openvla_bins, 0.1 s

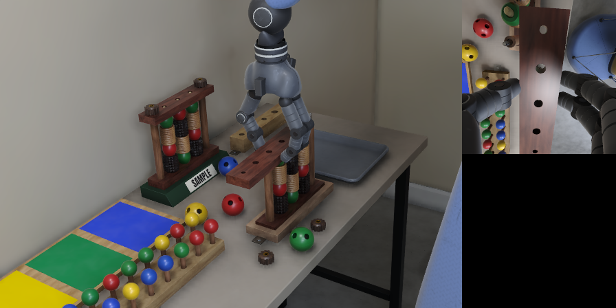R 84 -17 1319, 6 89 46, 83 21 -52, 44, tips 0 -33 176, 15 33 178, -15 34 178. Base. Camera 840, -7 -89 -46

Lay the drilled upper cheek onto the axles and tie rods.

137 119 141 129 128 128 49 128 128 128 128 128 128 128 128 128 128 128 128
